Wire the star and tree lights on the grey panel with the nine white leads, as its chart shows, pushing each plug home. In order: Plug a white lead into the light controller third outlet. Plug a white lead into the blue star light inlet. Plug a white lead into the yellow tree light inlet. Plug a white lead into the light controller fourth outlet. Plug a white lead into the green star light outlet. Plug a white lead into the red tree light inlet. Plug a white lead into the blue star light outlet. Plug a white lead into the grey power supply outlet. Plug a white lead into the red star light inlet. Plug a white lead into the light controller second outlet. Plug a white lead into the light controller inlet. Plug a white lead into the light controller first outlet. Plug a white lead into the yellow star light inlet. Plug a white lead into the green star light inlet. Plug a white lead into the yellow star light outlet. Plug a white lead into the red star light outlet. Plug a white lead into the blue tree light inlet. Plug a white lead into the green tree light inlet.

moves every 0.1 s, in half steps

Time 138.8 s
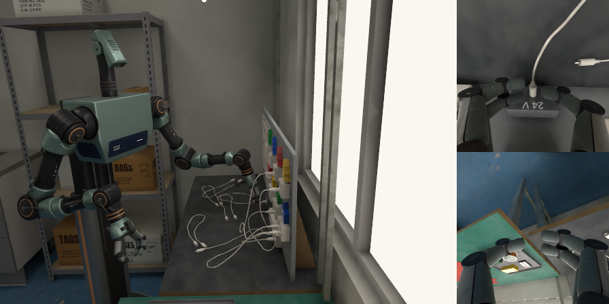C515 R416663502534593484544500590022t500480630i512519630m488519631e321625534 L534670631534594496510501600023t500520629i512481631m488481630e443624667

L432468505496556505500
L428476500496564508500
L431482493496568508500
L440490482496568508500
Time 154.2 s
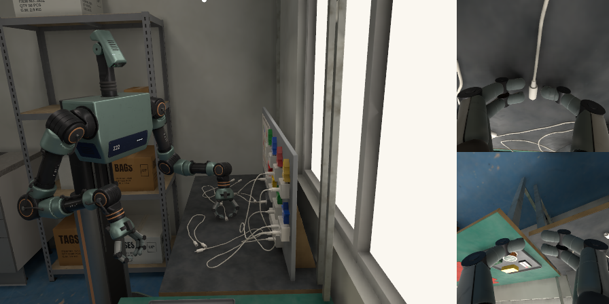C515 R416663502534593484544500590022t500480630i512519630m488519631e322625534 L494685612503596474599500513023t500520629i512481630m488481630e422630666

L497508500
hold
hold
Lt500495500i500503501m500504500
Lt500494500m500505500
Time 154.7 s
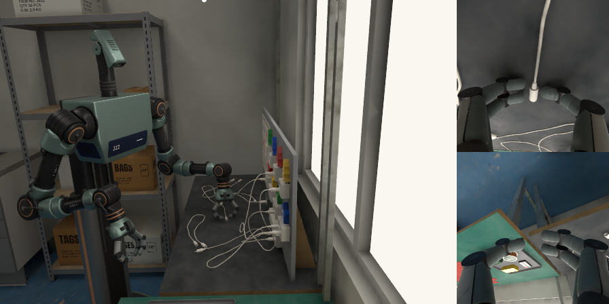C515 R416663502534593484544500590022t500480630i512519630m488519631e322625534 L493686612503597474599500513021t500519629i512482629m488481630e422630665

Li500504501
Lt500497500i500504501m500505500
Lt500498500i500504501m500505500
Lt500497500i500504501m500505500
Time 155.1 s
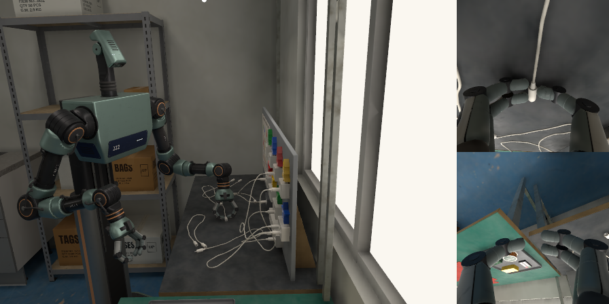C515 R416663502534593484544500590022t500480630i512519630m488519631e322625534 L493686612503597474599500513010t500514629i512487629m488487630e422630665

Lt500497500i500504501m500505500
Lt500501500i500504501m500499500
Li500501501
L501502502t500493495i500504498m500506496
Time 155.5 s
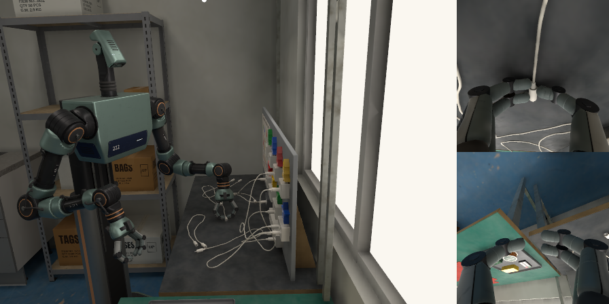C515 R416663502534593484544500590022t500480630i512519630m488519631e322625534 L493686612503596474599500513008t500514630i512490630m488489631e422630665

Lt500485490i500509494m500513493
Lt500480486i500513491m500517490
Li500513492
L498492501i500513492m500518490
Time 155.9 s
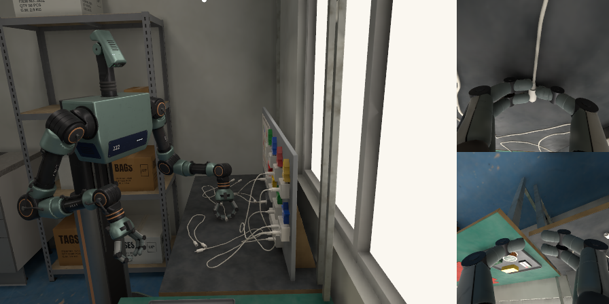C515 R416663502534593484544500590022t500480630i512519630m488519631e322625534 L494686612504596474599500513005t500512629i512492629m488488630e422630665

L498484501t500483487i500512493m500517491
L498470501t500483488
L498462501t500486490i500509495m500514493
L498460501
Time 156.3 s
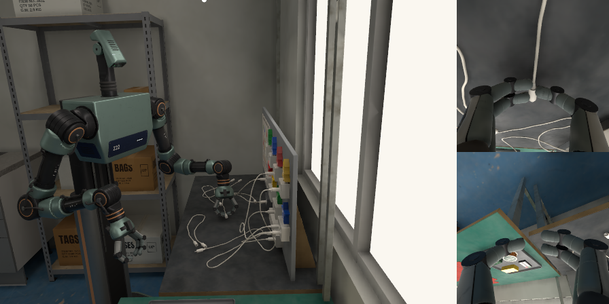C515 R416663502534593484544500590022t500480630i512519630m488519631e322625534 L494681612504596474599500513005t500512629i512492629m488489631e423629667

L500462500
L499474498i500510495
hold
hold
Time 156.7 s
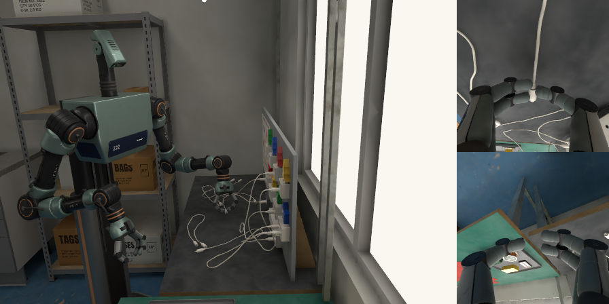C515 R416663502534593484544500590022t500480630i512519630m488519631e322625534 L494676612504597474599500513005t500512630i512492629m488489631e424629668

hold
hold
L509480486499488506500
L523464466497472512500
L540466442494454519500t500484489i500510494m500515492
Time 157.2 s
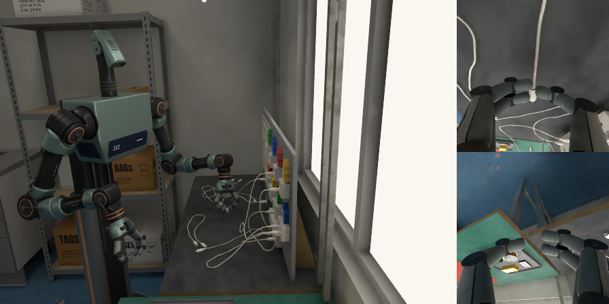C515 R416663502534593483544500590022t500480630i512519630m488519631e322625534 L496672609502596473598504522005t500512630i512492630m488489631e427629665

L551482427490442524500t500485490
L553496423487436527500t500484489
L549500428483432524500t500482487i500512492m500517490
L546502430479430522500t500480485i500514491m500519489
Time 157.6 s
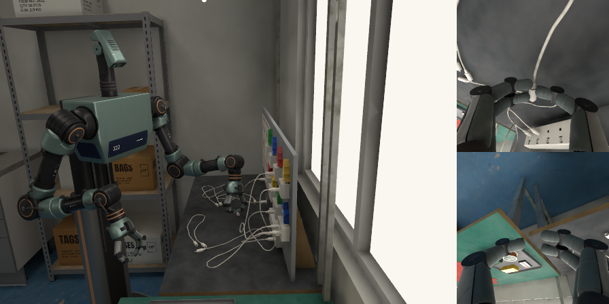C515 R416663501534593484544500590022t500480630i512519630m488519631e322625534 L506671594498594465577524560005t500512630i512492630m488489631e437630649

L543502432477432519500m500519488
L544502431474432516500
L543504427472432513500i500515491m500520488
L542508421471432511500
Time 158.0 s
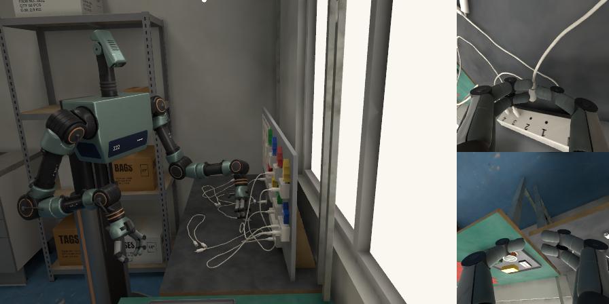C515 R416663502534593484544500590022t500480630i512519630m488519631e321624534 L516672579507587451538543582005t500512630i512492630m488489631e440629642

L539512418471436508500
L542510435478450504500
L544510461484466499500t500479484
L529506486493482497500
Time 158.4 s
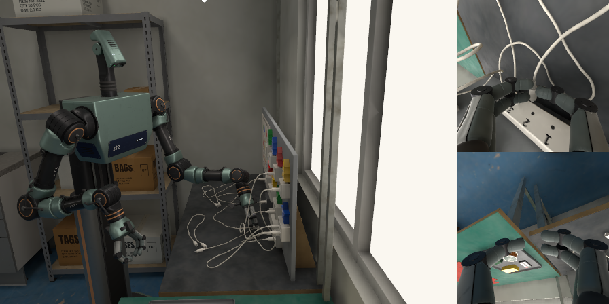C515 R416663501534593484544500590022t500480630i512519630m488519631e321624534 L525674565523579443506558582005t500512630i512492630m488489632e440628633

hold
Lt500480485i500514491m500519489
L497498502499500498500t500483488i500511493m500516491
Lt500484489
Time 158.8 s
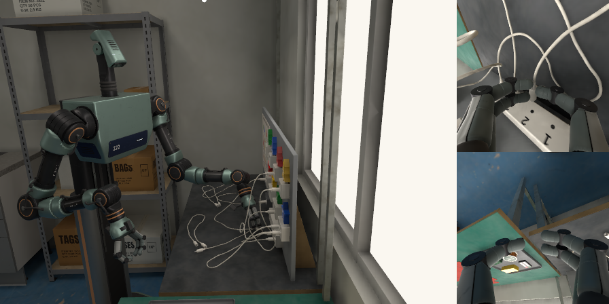C515 R416663502534593484544500590022t500480630i512519630m488519631e321624534 L526674565525578443504558581005t500512630i512492630m488489632e440628633

hold
hold
L514498502
L527496503501498502500
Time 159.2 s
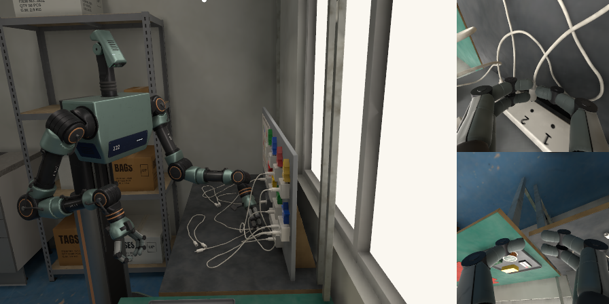C515 R416663502534593484544500590022t500480630i512519630m488519631e321624534 L528674565525578442504559581005t500512631i512492630m488489632e441628633

L532494504
L528496502
L520498500
L513498501
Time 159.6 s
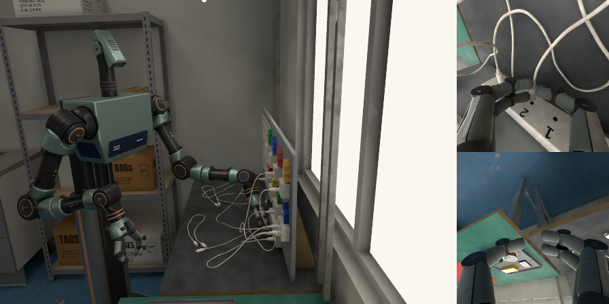C515 R416663502534593484544500590022t500480630i512519630m488519631e321624534 L534674565525578443503558581005t500512631i512492630m488489632e446625632

L511496502
L511496502
L513496501
L514496502
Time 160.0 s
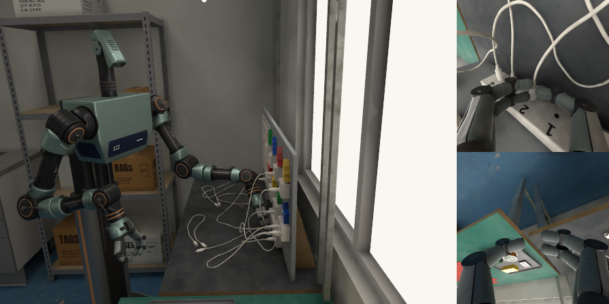C515 R416663502534593484544500590022t500480630i512519630m488519631e321624534 L536674565525578443502558581005t500512631i512492630m488489632e449624631

L517496503t500482487i500512492m500517490
L520494503t500480485i500513491m500519488
L520494503t500479483i500515490m500520487
L520494503
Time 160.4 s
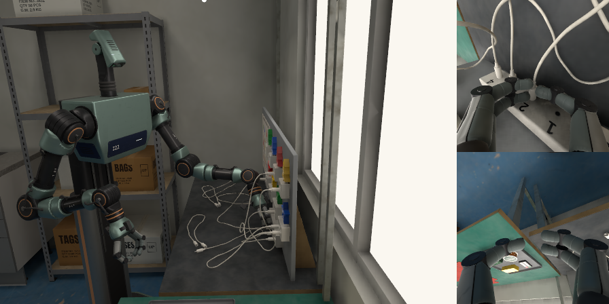C515 R415663501534593484544500590022t500480630i512519630m488519631e321625534 L537674565524578443502558581005t500512630i512492630m488489632e451623631

hold
hold
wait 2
L507496503
L498498501
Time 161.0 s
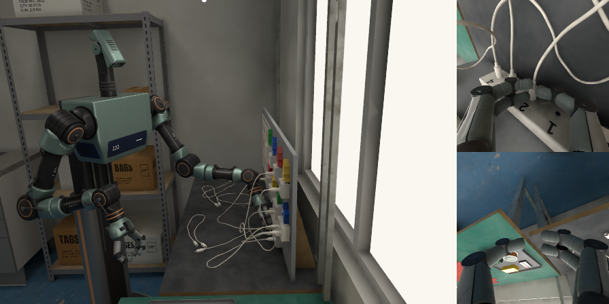C515 R415663501534593484544500590022t500480630i512519630m488519631e322625534 L537674565525578443502558581005t500512630i512492630m488489632e451623631

L496500501
L493500500
Lt500480485i500514491m500519488
Lt500481486i500513492m500518489
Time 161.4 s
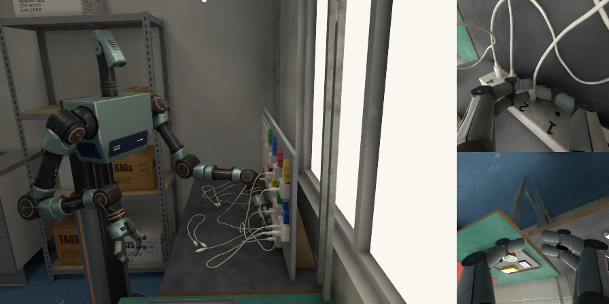C515 R416663502534593484544500590022t500480630i512519630m488519631e322624534 L537674565526578443503558581005t500512631i512492630m488489632e450623631

Lt500480485i500514491m500519488
Lt500479483i500515490m500520487
hold
L496498501
L498498501t500479484
Lt500485488i500509493m500514491
Lt500498496i500498498m500502496
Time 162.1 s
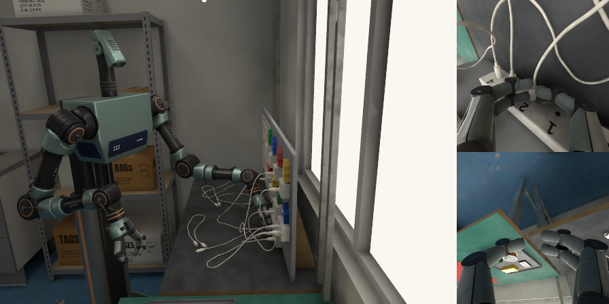C515 R416663502534593484544500590022t500480630i512519630m488519631e321624534 L537674565525578443503558581005t500512631i512492630m488489632e450623631

Lt500507498i500490500m500493498
Lt500509499i500488501m500492499
Lt500509500i500489501m500491500
Lt500504501i500495501m500496501
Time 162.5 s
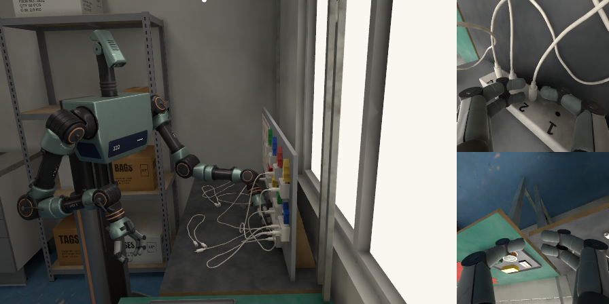C515 R416663502534593484544500590022t500480630i512519630m488519631e321624534 L537674565525578443503558581023t500521629i512481630m488481630e450623631

Li500499500
hold
Lt500499500i500501500
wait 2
L478484511
L453472517
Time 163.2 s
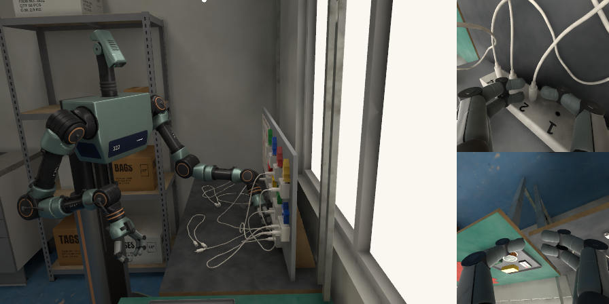C515 R416663502534593484544500590022t500480630i512519630m488519631e321624534 L536673565525578443503558581023t500520629i512481631m488481631e449624632

L421470520
L399472514
L385478509498502501500
L379482503498502504500
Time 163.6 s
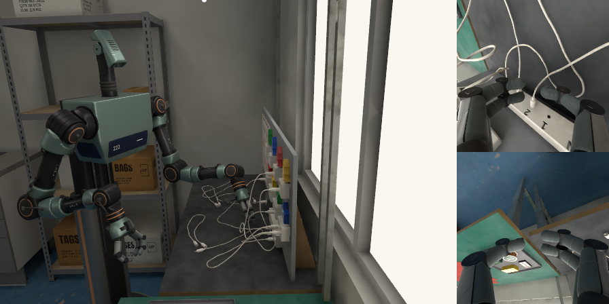C515 R416663502534593484544500590022t500480630i512519630m488519631e321624534 L517668569525578443503558581023t500520629i512481631m488481631e431631637

L383486508499506508500
L381488516502510513500
L387490535505512514500
L397494552511516512500
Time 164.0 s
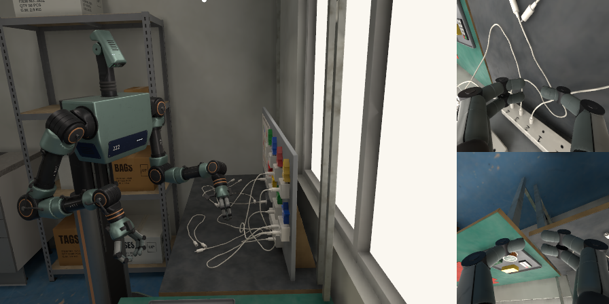C515 R416663501534593484544500590022t500480630i512519630m488519631e322625534 L494666572517580443503557582023t500520629i512481631m488481631e414634640

L411496569528528512500
L430498580546540509500
L454500590557546504500
L472502591558544495500
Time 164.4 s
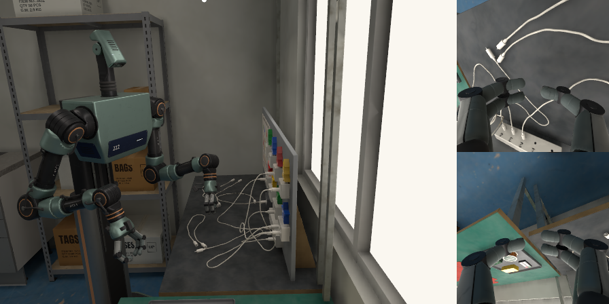C515 R416663502534593484544500590022t500480630i512519630m488519631e322625534 L478666589502593464521534592022t500520629i512481631m488481631e409634642

L488502597552536477500
L497504596536528462500
L506504587519518464500
L510502572506510474500
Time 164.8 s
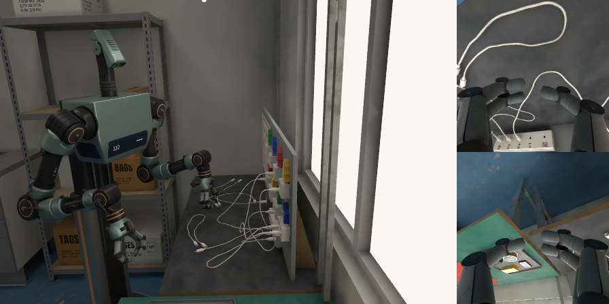C515 R416663501534593484544500590022t500480630i512519630m488519631e322625534 L478666608518598488543503590022t500520629i512481631m488481631e400633648

L510502542
hold
hold
hold
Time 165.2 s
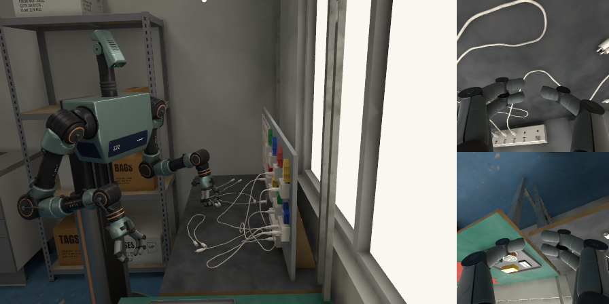C515 R416663502534593483544500590022t500480630i512519630m488519631e322625534 L479667613523597488545501590022t500520629i512481631m488481631e400632657

L497498500
hold
L498500504499500498500
hold
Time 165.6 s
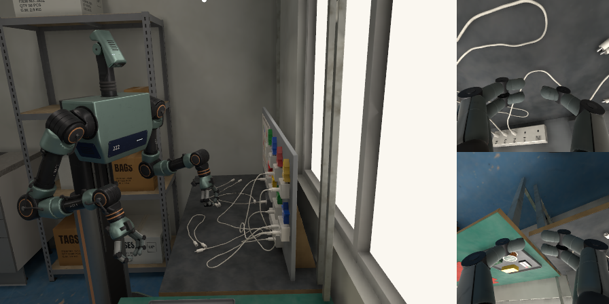C515 R416663502534593484544500590022t500480630i512519630m488519631e322625534 L479667613523597488545501590022t500520629i512481631m488481631e399632657

hold
hold
B503503500
B512512502
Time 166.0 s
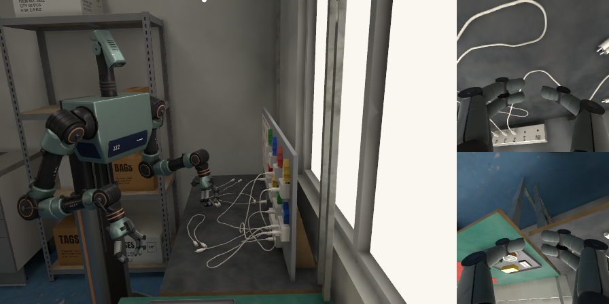C515 R416663502534593484544500590022t500480630i512519630m488519631e322625534 L480667613523596488545500590022t500520629i512481631m488481631e399631658

B523524504
B531533506
B533534506
B528529505
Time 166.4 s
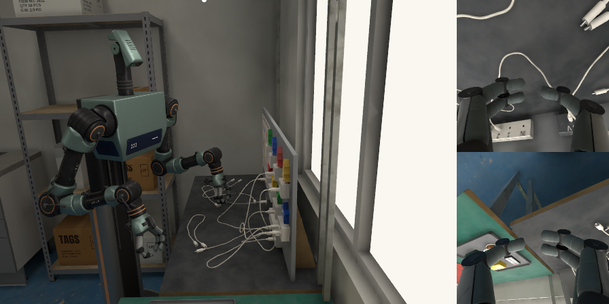C515 R435663509534593484543500591022t500480630i512519630m488519631e338625539 L497667621523597488543501590022t500520629i512481631m488481631e413631664

B517517503
hold
hold
hold
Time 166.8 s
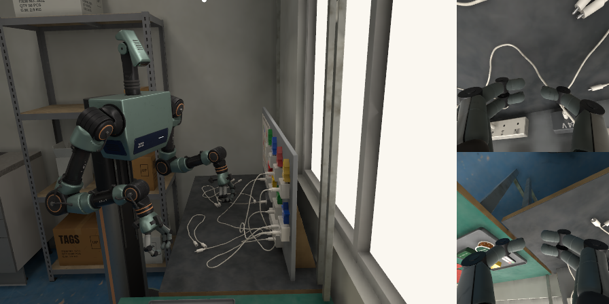C515 R437663510534593484542500591022t500480630i512519630m488519631e343624540 L499666622524596488543501590022t500520629i512481631m488481631e418631666

hold
hold
hold
hold
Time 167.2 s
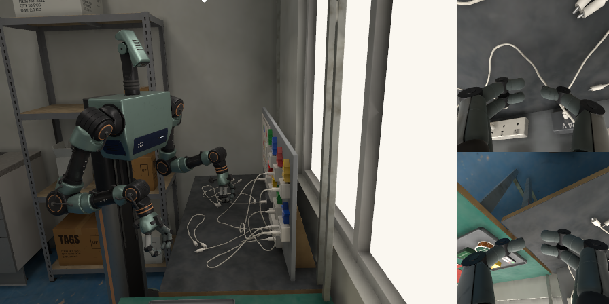C515 R439663510534593484542500591022t500480630i512519630m488519631e343625541 L500667623523597488543501590022t500520629i512481631m488481631e419631666

hold
L494498502
L483500517
L468502538
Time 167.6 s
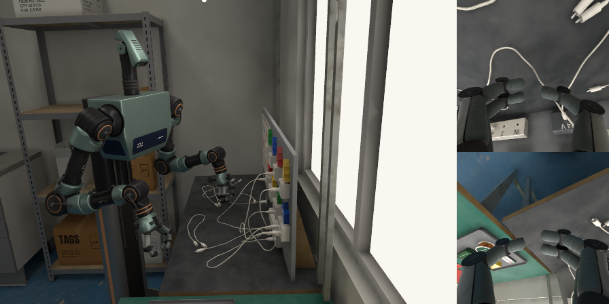C515 R438663510534593484542500591022t500480630i512519630m488519631e344625541 L498667625524596488543500590022t500520629i512481631m488481631e418631668

L452504559
L447504573
L462504574501506502500
L488504565501510504500
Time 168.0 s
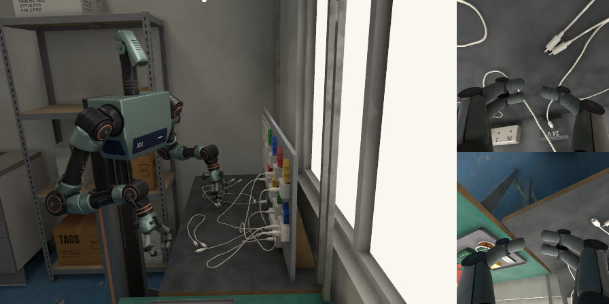C515 R438663510534593484542500591022t500480630i512519630m488519631e344625541 L489668639523597488545500589022t500520629i512481631m488481631e417619696

L505504558502512506500
L523504555505522506500
L545504556507538510500
L567502555508552511500
